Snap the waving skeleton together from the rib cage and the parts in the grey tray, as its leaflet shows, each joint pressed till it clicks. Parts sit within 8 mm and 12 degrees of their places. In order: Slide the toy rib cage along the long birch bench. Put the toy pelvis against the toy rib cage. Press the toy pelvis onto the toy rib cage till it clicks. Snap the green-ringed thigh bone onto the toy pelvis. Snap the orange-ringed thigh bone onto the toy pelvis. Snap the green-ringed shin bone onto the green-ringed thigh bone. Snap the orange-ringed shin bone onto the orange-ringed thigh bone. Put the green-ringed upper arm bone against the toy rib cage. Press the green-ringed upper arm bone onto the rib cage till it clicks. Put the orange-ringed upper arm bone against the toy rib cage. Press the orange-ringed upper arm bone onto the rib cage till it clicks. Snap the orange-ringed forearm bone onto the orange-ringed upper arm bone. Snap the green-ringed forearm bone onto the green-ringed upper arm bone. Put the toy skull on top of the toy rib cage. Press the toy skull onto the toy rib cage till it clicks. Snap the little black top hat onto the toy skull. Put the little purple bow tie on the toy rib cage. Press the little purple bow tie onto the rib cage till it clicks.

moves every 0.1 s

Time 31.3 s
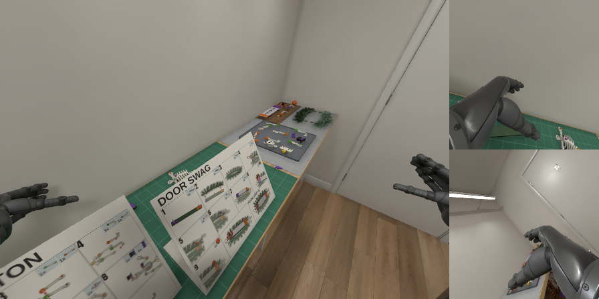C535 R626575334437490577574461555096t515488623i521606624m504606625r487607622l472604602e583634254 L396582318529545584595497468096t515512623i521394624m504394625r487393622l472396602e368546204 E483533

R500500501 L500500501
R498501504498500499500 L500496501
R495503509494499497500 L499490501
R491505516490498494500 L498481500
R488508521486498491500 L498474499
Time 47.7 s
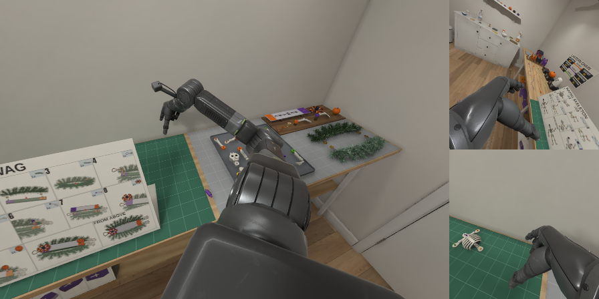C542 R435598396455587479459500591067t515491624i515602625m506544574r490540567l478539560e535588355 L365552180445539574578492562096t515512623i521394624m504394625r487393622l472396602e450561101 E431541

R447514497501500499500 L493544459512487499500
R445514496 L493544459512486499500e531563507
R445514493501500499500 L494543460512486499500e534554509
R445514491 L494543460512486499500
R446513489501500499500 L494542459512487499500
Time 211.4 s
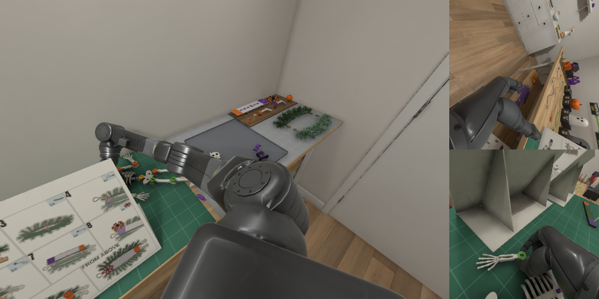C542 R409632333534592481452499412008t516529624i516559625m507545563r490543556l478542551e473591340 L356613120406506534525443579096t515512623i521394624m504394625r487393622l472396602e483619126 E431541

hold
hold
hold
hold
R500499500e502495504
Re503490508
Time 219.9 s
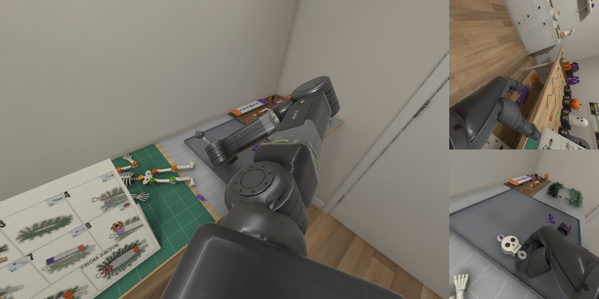C542 R497633379470593524562500579016t515525624i515567626m506543574r490540566l478539560e560547352 L356613120406506534525443579096t515512623i521394624m504394625r487393622l472396602e482619126 E431541

Rt500504500i501493500
Rt500504500i501493500
Rt500504500i501493499
Rt500507498i501492497m500500499r500500499l500501499
Rt501514496i502485494m500500497r500500497l501500498
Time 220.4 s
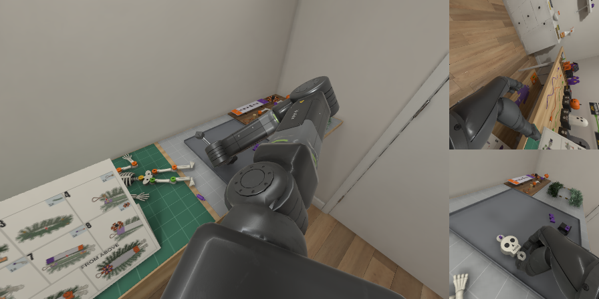C542 R497633380470593524562500579009t515528625i516560626m506543574r490540566l478539560e559547352 L356613120406506534525443579096t515512623i521394624m504394625r487393622l472396602e481619127 E431541

Rt501521493i503480492l501500497
Rt502521493i503481492m500500497r500500497l501501497
R498493500t502521493i504480492m500500497r500500497l501501497
R496482501500499499500m500500497r500500497
R489469504500496500500m500500497r500500497l500500498
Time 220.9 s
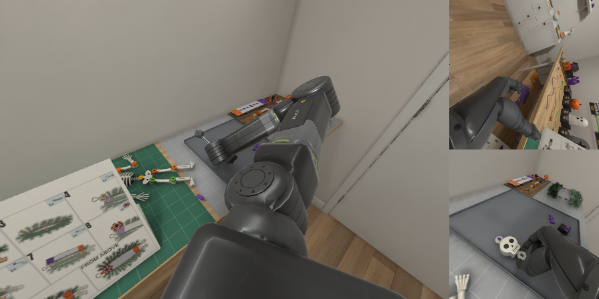C542 R496631380470593524562500579007t515530624i519559626m506544569r490540561l479540555e560546352 L356613120406506534525443579096t515512623i521394624m504394625r487393622l472396602e482619126 E431541

R478461508500492500500
R466461511500488500500t504519494m500500497r500501497l500500498
R455470513500485500500
R447481513500483500500t506519494i499479491m500500497r500501498l500501498
R442491512500482500500
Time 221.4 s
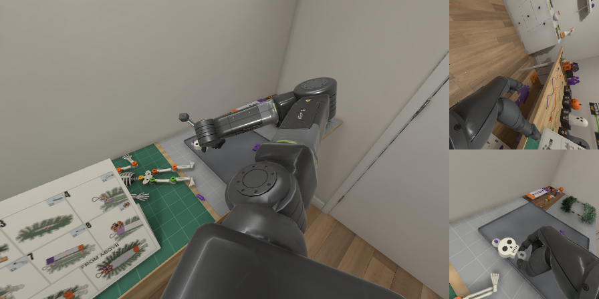C542 R480616384467593517545500589006t514530624i518559626m506544565r490541558l479540553e558547353 L356613120406506534525443579096t515512623i521394624m504394625r487393622l472396602e481619127 E431541

R441497509500482500500t506520494i501480492m500501498r500501499
R441499505500482500500
R441500502500482500500t502520493m500501498r499501499l500501499
R441500499500483501500
R441500496500483501500
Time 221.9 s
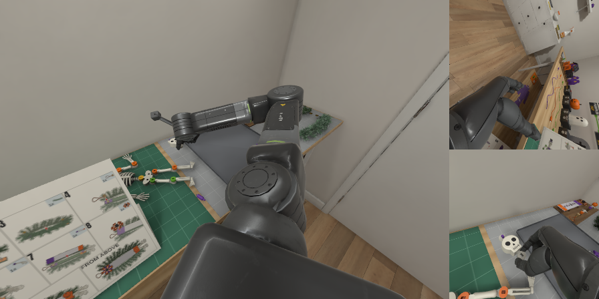C542 R453616385464593506518500598007t518530624i516559626m506545563r490542556l478542551e543555360 L356613120406506534525443579096t515512623i521394624m504394625r487393622l472396602e482619126 E431541

R441499493500483501500
R442499491500484500500t500519494r500501499
R442500488501484500500e459510507
R442500485501484500500e459509505
R442499483501484501500
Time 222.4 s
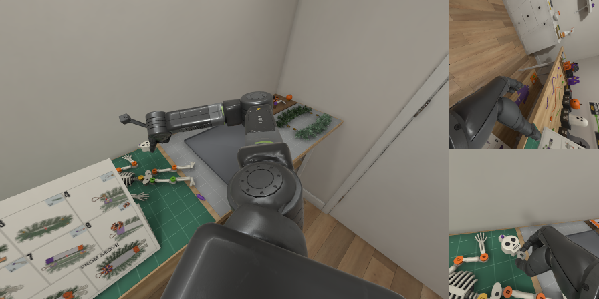C542 R425615380463593496490500600007t517530624i516559626m506545562r490543556l478542551e524561364 L356613120406506534525443579096t515512623i521394624m504394625r487393622l472396602e482619126 E431541

R445500481500485501500
R445501478500485500500
R447504476500485500500
R448508474500485500500
R452516474500486501500
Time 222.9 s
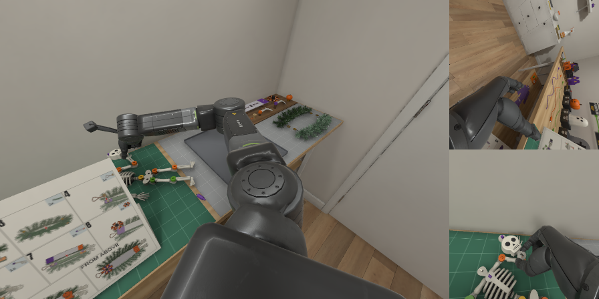C542 R401617369465593487466500594007t517530624i516559626m506545562r490543556l478542551e504566362 L356613120406506534525443579096t515512623i521394624m504394625r487393622l472396602e482619126 E431541

R455524473500487501500
R465529478500490501500t500520494
R478530485500494500500
R491523494e489508494
R498513498
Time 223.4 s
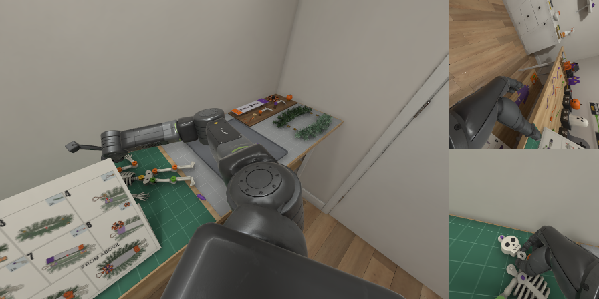C542 R386629359468593482453501588007t516530624i516559626m506545562r490543556l478542551e492573358 L356613120406506534525443579096t515512623i521394624m504394625r487393622l472396602e483619126 E431541

R500503500500500501500
hold
hold
hold
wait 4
R501499494500499501500
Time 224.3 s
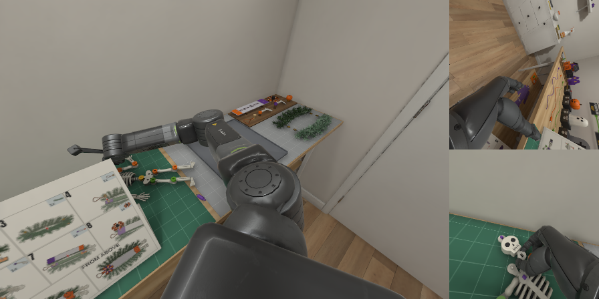C542 R386630359467593482453500588007t516530624i516559626m506545562r490543556l478542551e491573357 L356613120406506534525443579096t515512623i521394624m504394625r487393622l472396602e482619126 E431541

R502500487499498503500
R502501481499498503500
R502501482499498503500
R501502487t500520493
R501504495
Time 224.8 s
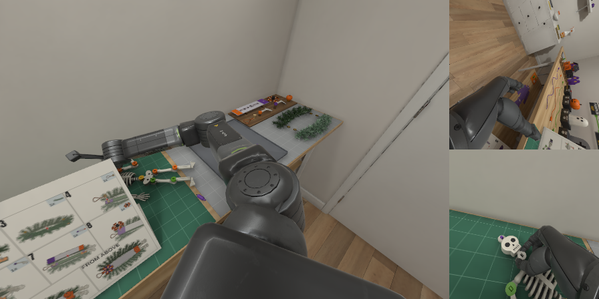C542 R386631353464591480451499587007t516530624i516559626m506545562r490543556l478542551e493575358 L356613120406506534525443579096t515512623i521394624m504394625r487393622l472396602e482619127 E431541

R500506499
R500506501
R500506501
R500506501
hold
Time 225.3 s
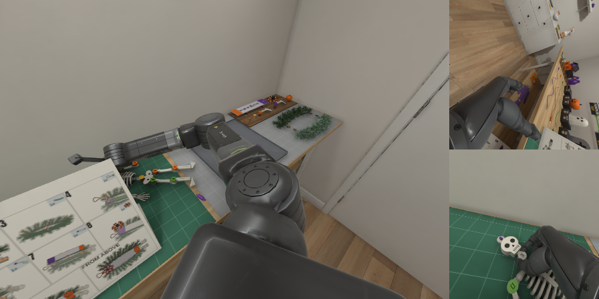C542 R387634352464591480450499587007t515530624i516559626m506545562r490543556l478542551e493576357 L356613120406506534525443579096t515512623i521394624m504394625r487393622l472396602e482619127 E431541

R500502500
hold
hold
R500500500500502500500
R501500500500504500500
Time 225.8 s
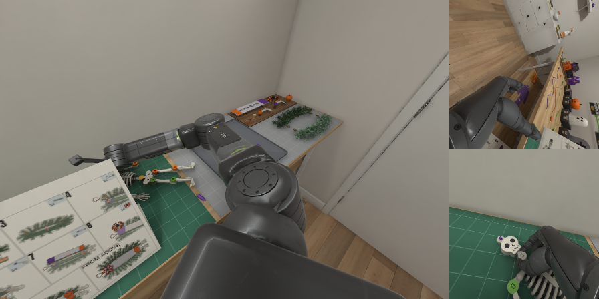C542 R387634352463591481452499588007t515530624i516559626m506545562r490543556l478542551e492576357 L356613120406506534525443579096t515512623i521394624m504394625r487393622l472396602e482619127 E431541

hold
R500500500
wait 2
Rt501510498i502489497
Rt500499500i500499500
Ri500501500
Rt500499500i500501500
Rt500498500i500502500
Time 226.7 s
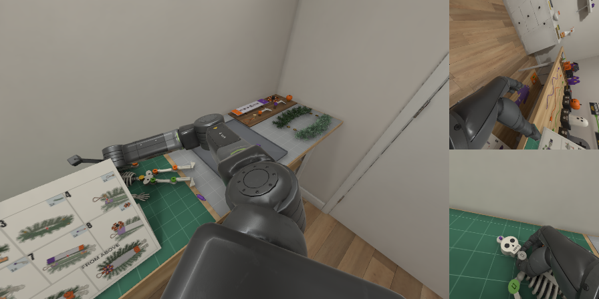C542 R387634352463591481453499589010t515528624i516561626m506545562r490543556l478542551e492577357 L356613120406506534525443579096t515512623i521394624m504394625r487393622l472396602e482619127 E431541

Rt500498500i500503500
Rt500496499i499504499
Rt500498500i499504499
Rt500501500i499504500m500500502r500499502l500499501
Rm500499505r500499504l501498503
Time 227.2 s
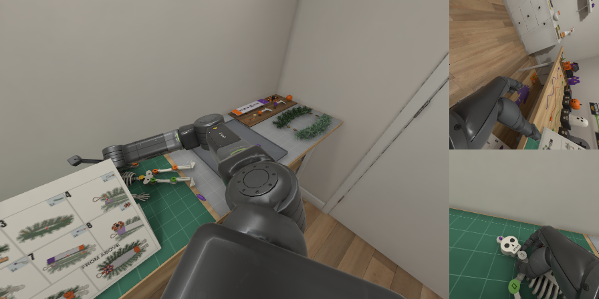C542 R387634352463591481453499588016t515525624i515566625m506545563r490542556l478542551e492577357 L356613120406506534525443579096t515512623i521394624m504394625r487393622l472396602e482619127 E431541

Ri500501500m500499508r500498507l501497504
Rm500499505l501499505
R500496500
R500490500m500500502r500500502l501499503
R500488501r500500502l500500502
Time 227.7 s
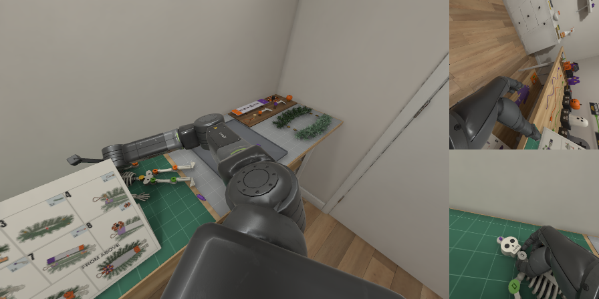C542 R387633352463591481453499588014t515527624i515567625m506543569r490540563l479539557e492576357 L356613120406506534525443579096t515512623i521394624m504394625r487393622l472396602e482619126 E431541

Rm500500502r500500502l500500502
Rm500500502r500500502
R500499500m500500502
Rm500500502
Rt500502500i500497500m500501503
R501499499t500504500i500495500
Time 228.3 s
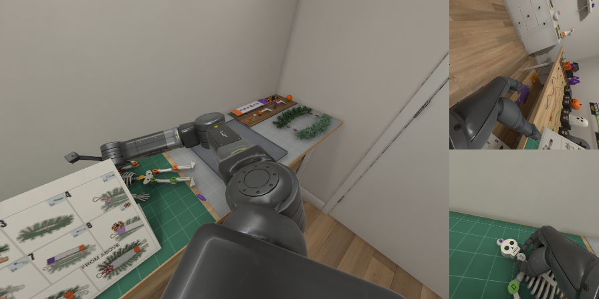C542 R387631352463591481453499589012t515528624i515566625m507543574r490540566l478539559e492575357 L356613120406506534525443579096t515512623i521394624m504394625r487393622l472396602e482619127 E431541

R501498498t500504500i500495500
R501498498t500504500i500495500
Rt500504500i501495500
Ri501495500
Rt500504500i501494500
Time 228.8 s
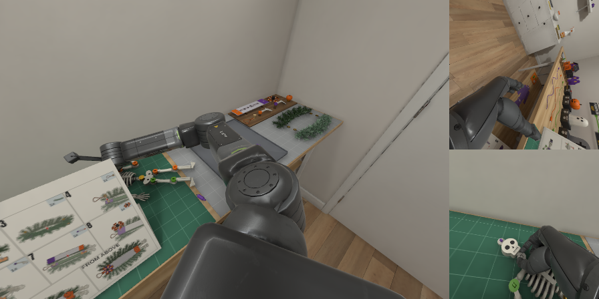C542 R387631351463591481453499589003t515533624i516559626m507544575r490540566l478539559e493575357 L356613120406506534525443579096t515512623i521394624m504394625r487393622l472396602e482619127 E431541

R500501500t500504500i500495500
R500502500t500504500i500495500
R500505500t500504500i501495499
R501507500t500504500e499500500
R501509500500500500500t500504500e499500500
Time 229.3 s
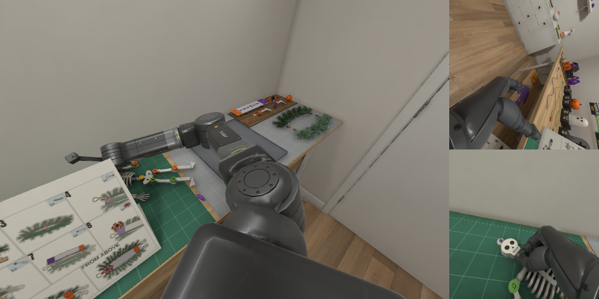C542 R387631352462591482454499589000t515538625i517553626m507544575r490540566l478539559e492575357 L356613120406506534525443579096t515512623i521394624m504394625r487393622l472396602e482619127 E431541

R501509499t500505498i500494498m500500499
R500506499t501515494i502484494m500500497r500500498l501500498
R501502499t503525488i505475487r500500497
R501501500t503527487i505475486m500500497l501500497
Rt503525489i505477488m500500497r500500497
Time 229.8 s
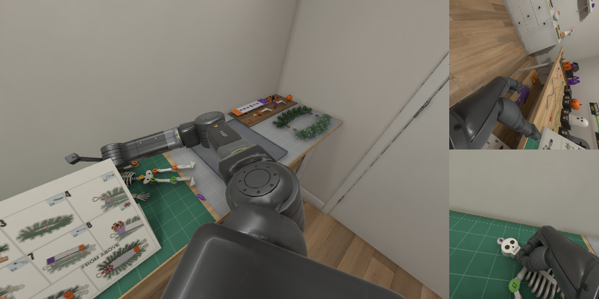C542 R387631351463591482454499589000t515539624i517548624m507544571r490540563l479539557e493575357 L356613120406506534525443579096t515512623i521394624m504394625r487393622l472396602e482619126 E431541

Ri504478488m500500497r500500497l501500498
Rt504526488i505478488m500500497l500500498
Ri505477487m500500497r500500497l500500498
Rt504522490i504480490m500500498r500500499
Rt503507496i501497497m500499502r500500502l500500502
R500498501t501488500i498517501m500500506r500500504l500500503
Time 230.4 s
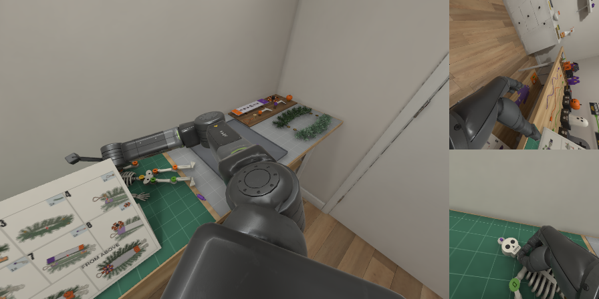C542 R387631351463591482454499589000t514540623i517548624m507544567r490540560l479539554e493575358 L356613120406506534525443579096t515512623i521394624m504394625r487393622l472396602e482619127 E431541

R500495501t501481501i498523501
R508488500t500482502i498521502m500500502r500500502l500500502
R523480498m500500502r500500502l500500502
R540478496r500500502
R551481494t500499500r500500502l500500502
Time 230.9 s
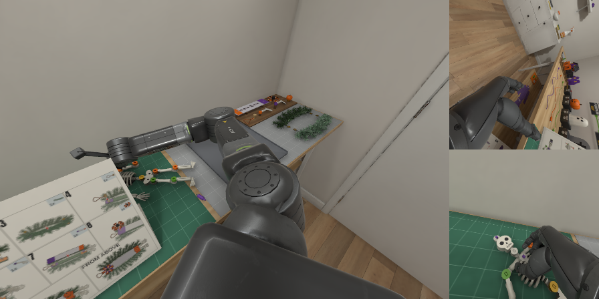C542 R397625351463591482454499589022t515521625i515572626m507544574r490540565l478539558e500572360 L356613120406506534525443579096t515512623i521394624m504394625r487393622l472396602e482619126 E431541

R554488494
R550493494
R537497496
R520499498l501500500e518490502
Re505494501
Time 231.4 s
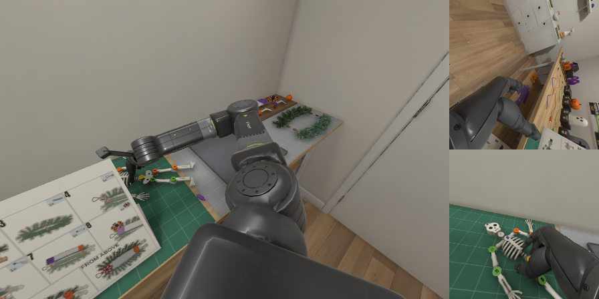C542 R414622349462591482454498589022t515521625i515572626m507544574r490540566l478539559e517567363 L356613120406506534525443579096t515512623i521394624m504394625r487393622l472396602e482619126 E431541

R499500500
hold
hold
hold
R503493510t500496500i500505500
R506486521500501500500t500493500i500507500
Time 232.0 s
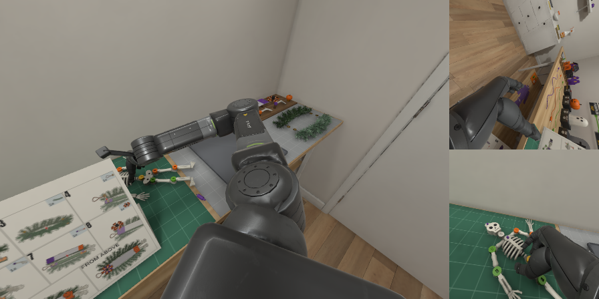C542 R415622349463591481453499588023t515520625i515573626m507544574r490540566l479539559e518566363 L356613120406506534525443579096t515512623i521394624m504394625r487393622l472396602e482619126 E431541

R513481538500502500500
R518483547500503500500
R524485554500504500500
R527488553499504500500
R532490552499506500500
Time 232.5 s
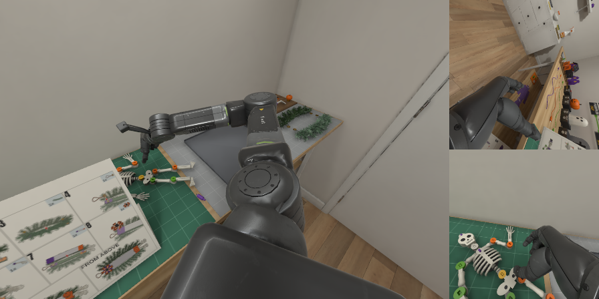C542 R423614371462591483458499591032t515514625i515579626m507544574r490540566l479539559e530560363 L356613120406506534525443579096t515512623i521394624m504394625r487393622l472396602e482619126 E431541

R535492550500507500500
R538493546500509500500
R541494543500510500500
R545494539500512500500
R548495536500513500500
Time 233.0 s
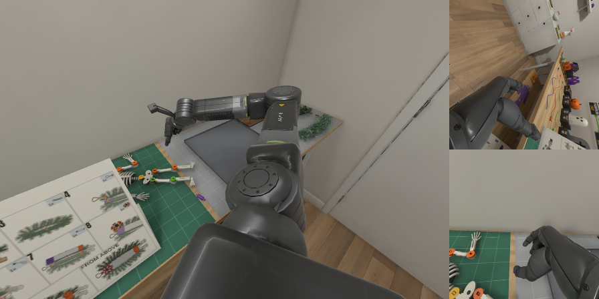C542 R439611391460591487470500595032t515514625i515579626m507544574r490540566l479539559e545554360 L356613120406506534525443579096t515512623i521394624m504394625r487393622l472396602e482619126 E431541

R551496531500514500500
R554498527500516500500e531487485
R556498521500517500500e531488483
R557499516500518501500e531487481
R559500511500519500500e531487479
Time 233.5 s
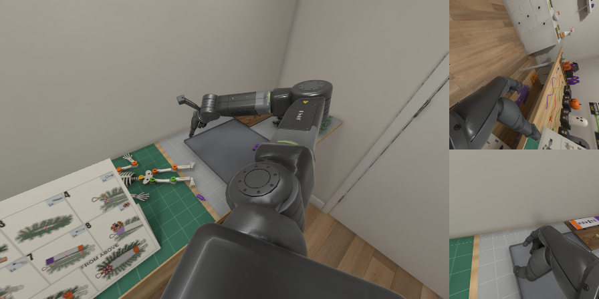C542 R467610406457590499497500600032t515514625i515579626m507544574r490540566l479539559e559547352 L356613120406506534525443579096t515512623i521394624m504394625r487393622l472396602e482619126 E431541

R559501506500520500500
R559502502500521500500
R559503498500521500500
R557503494500521500500
R555503491500521500500
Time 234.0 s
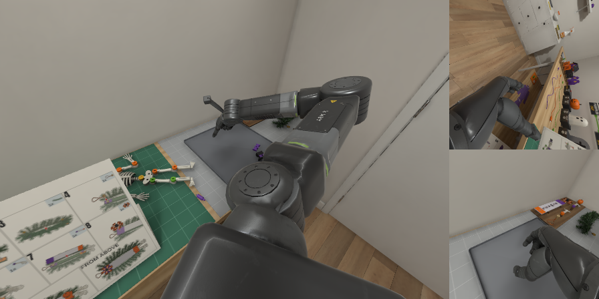C542 R495611408458590514531500595032t515514625i515579626m507544574r490540566l479539559e573542341 L356613120406506534525443579096t515512623i521394624m504394625r487393622l472396602e481619126 E431541

R554504488500521500500
R553505486500521500500e522497474
R551505483500521500500
R549506481501522501500
R547508480501522500500
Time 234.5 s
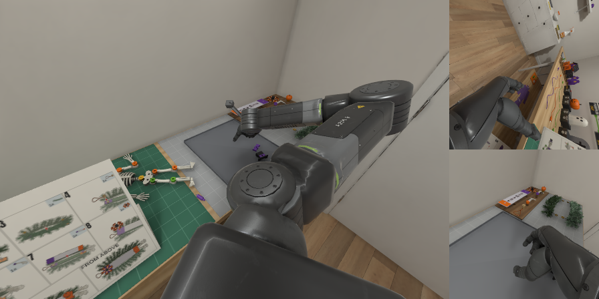C542 R519614403464589526559500581032t515514625i515579626m507544574r490540566l479539559e583540330 L356613120406506534525443579096t515512623i521394624m504394625r487393622l472396602e481619127 E431541

R546511479500521500500
R546515477500521500500
R544518476500521500500
R536521479500518500500
R526521483500514500500
